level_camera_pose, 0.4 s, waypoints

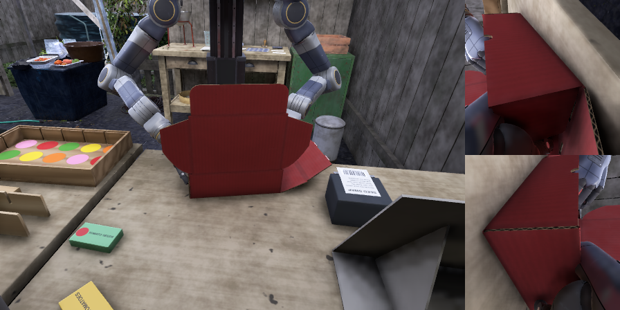R -106 420 599, 13 73 -67, 99 -9 8, 5, tips 9 37 122, 21 56 124, 4 58 124, -13 60 121, -27 63 109. L 120 419 641, 11 62 -77, 99 -4 11, 0, tips 15 -43 123, 21 -56 126, 6 -53 125, -12 -51 120, -27 -50 109. Base. Camera 445, 1 49 87, 100 -2 0
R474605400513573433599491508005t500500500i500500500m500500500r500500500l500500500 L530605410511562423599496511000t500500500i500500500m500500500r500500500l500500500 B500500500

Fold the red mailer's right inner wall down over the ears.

R474610400512572432599494511000t506507499i500498500m500499500r500499500 L530606410510563423599496510000t505465479i498515494m499512494r500503499l500502499
